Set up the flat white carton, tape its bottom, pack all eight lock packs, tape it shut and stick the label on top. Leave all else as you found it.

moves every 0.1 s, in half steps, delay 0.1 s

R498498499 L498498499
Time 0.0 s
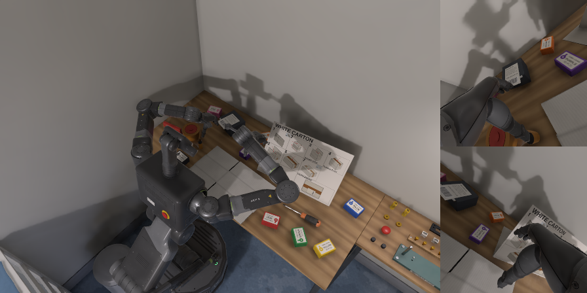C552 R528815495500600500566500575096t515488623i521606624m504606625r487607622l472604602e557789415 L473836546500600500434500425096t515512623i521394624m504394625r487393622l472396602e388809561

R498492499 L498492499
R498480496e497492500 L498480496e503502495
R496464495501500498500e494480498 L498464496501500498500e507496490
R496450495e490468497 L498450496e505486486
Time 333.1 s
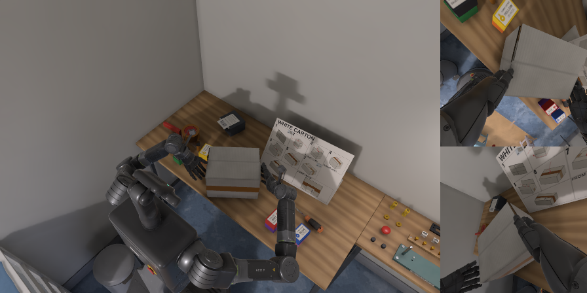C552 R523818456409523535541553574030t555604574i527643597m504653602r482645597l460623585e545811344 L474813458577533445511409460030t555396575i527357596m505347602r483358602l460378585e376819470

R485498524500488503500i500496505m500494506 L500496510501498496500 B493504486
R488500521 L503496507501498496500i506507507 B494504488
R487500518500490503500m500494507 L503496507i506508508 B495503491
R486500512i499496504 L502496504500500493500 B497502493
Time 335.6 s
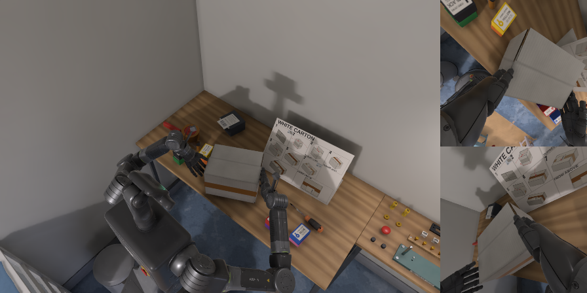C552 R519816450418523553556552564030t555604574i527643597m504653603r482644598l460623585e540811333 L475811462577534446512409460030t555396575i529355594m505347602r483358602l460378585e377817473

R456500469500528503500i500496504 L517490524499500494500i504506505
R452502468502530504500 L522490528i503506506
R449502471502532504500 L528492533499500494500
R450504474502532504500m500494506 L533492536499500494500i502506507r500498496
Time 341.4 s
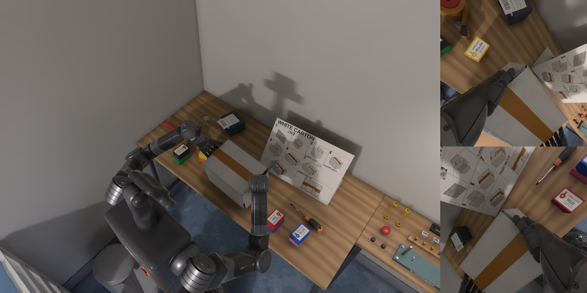C552 R520814456446539575552585492030t556604575i527644596m504654601r482645598l460621587e524821361 L493814484575539447508415448030t558397574i527357597m504346601r482355597l460378586e392810479

R501520508495496514500e507492500 L512522494485504504500t498499500l500501501
R515508486505496511500e520496472 L489510509489504495500i500503504m500505505
R534498463511496513500t501500500m500494506r500497503l500502497e523502450 L466498530488506489500t502501500r501504505
R535494461i499496504m500495506 L466494530490504490500t501500500i500502502m500505504r500504504l500499498
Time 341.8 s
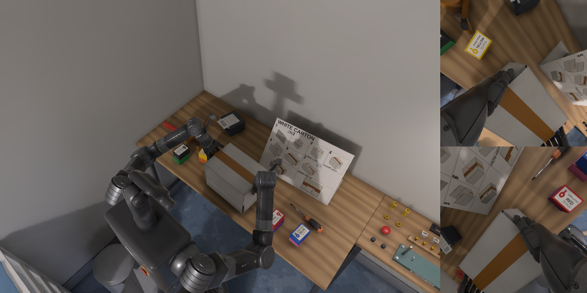C552 R522818457442539572546588488028t554605575i527643598m505653602r482644599l461621588e526819360 L493818485572539443512412455028t555396574i527358598m504347603r483357598l460379588e393810479

R520496475505498506500i500502498m500502499r500502498 Li500498498m500500499r499498499
Rt501500500i500504496m500505495r500503497l499502497 L494498501i500497496m500496496r499496496
Rr500503497
Ri500502498 Li500498497m500497497l499497496
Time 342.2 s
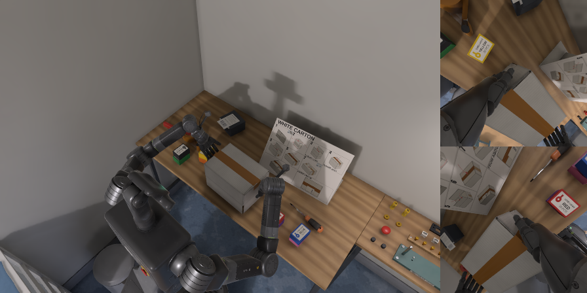C552 R526817452439533572542591493028t556604574i527642599m505651605r482643599l461621588e528820354 L489817489573533440508409459028t556396574i527357598m504350605r482357600l461381590e389810479

Rt499500500 L500498497i500497497
hold
R499496494 L497498493
Li500499498
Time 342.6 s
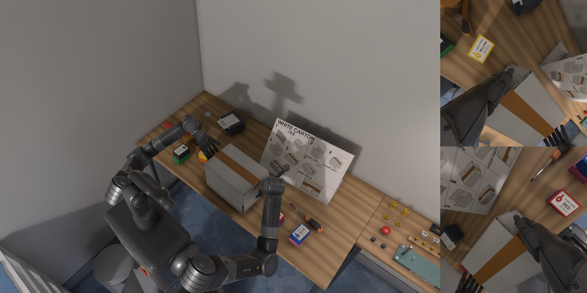C552 R526817452439533572542591493030t555604574i527644597m505653602r482645598l460621588e528820354 L489817489573533440507409459030t556396574i527356597m504347602r482355598l460380589e389810479

Li500500499
R498498496 Li500501500
hold
hold
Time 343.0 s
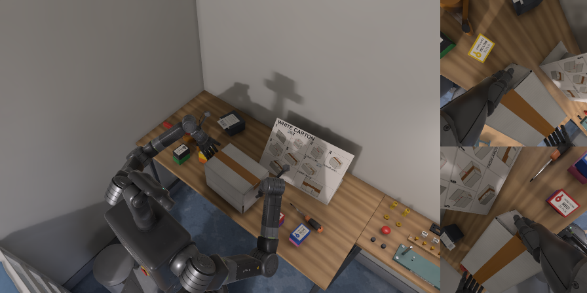C552 R526817452439533572542591493030t555604574i527644597m505653602r482645598l460621588e528820354 L489817489573533440507409459030t556396574i527356596m504347602r482355598l460380589e389810479

R503468495 L497468500
R505440493 L493440503
R505426493499496492500 L491422506
R498438496498488482500 L490430507
